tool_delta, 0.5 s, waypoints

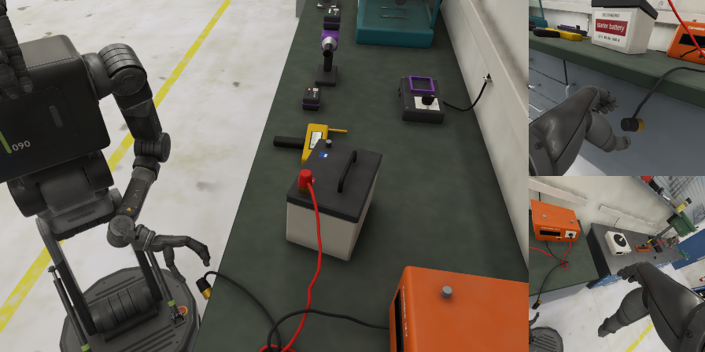R -333 249 491, 0 100 0, 53 0 -85, 96, tips 15 -12 123, 21 106 124, 4 106 125, -13 107 122, -28 104 102. L -204 935 641, 53 64 -56, -81 20 -55, 60, tips 15 -9 124, 21 -85 125, 4 -84 125, -13 -85 121, -27 -86 109. Camera 1731, -1 68 74, 100 1 0

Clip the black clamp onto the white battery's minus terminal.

R500500500 L501501528500515501483t500492500i500510500m500510500r500510500l500510500
